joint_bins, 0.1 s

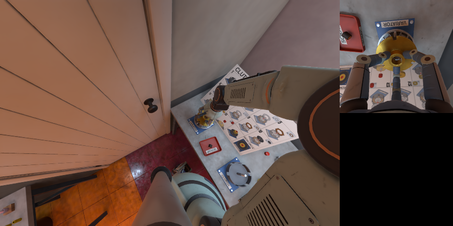R joints -44 30 118 -7 29 2, 301 306 96, 0 1 -100, 66 75 0, 31, tips 0 -23 146, 21 12 146, -20 12 146. Torso joints 312. Base. Camera 2 255 718, 21 29 -93, 81 -59 0

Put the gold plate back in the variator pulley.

128 131 127 128 126 128 29 128 128 128 128 128 128 128 128 128 128 128 128 128
